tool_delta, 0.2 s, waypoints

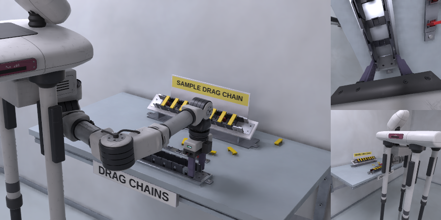R 134 792 1462, 0 100 0, 58 0 82, 54. Base. Camera 1674, 1 37 93, 100 -4 0

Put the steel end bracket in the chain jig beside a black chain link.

R500500500500500500513
